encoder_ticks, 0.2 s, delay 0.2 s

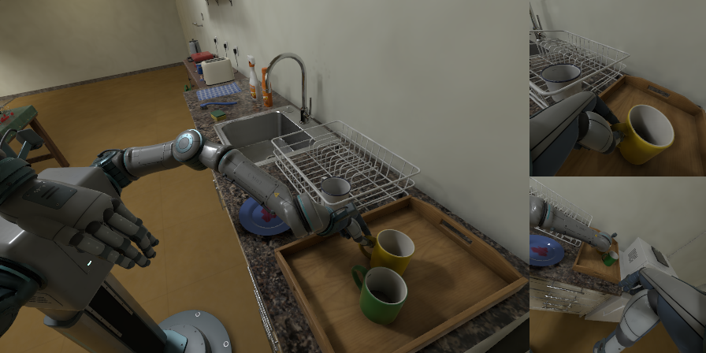R joints 156 59 83 123 74 117 -157, 354 -132 313, 0 1 -100, 100 4 0, 93, tips 15 -10 122, 21 103 119, 4 105 123, -13 105 119, -28 101 98. L joints 106 3 57 49 -85 -75 170, 794 61 80, 65 -29 -70, -25 -95 16, 0, tips 13 -45 120, 17 -53 120, 7 -33 71, -8 -28 64, -17 -31 56. Torso joints 765. Camera 633 -332 593, -15 78 -61, 99 11 -11
3820,2722,2989,3448,2885,3381,265,93,15,-10,122,21,103,119,4,105,123,-13,105,119,-28,101,98,3259,2083,2693,2604,1085,1200,3980,0,13,-45,120,17,-53,120,7,-33,71,-8,-28,64,-17,-31,56,765

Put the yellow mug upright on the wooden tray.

3820,2721,2989,3448,2885,3380,265,93,15,-10,122,21,103,119,4,105,123,-13,105,119,-28,101,98,3263,2095,2682,2635,1077,1207,4000,0,26,-76,101,23,-26,106,7,-33,70,-8,-29,63,-16,-31,57,765
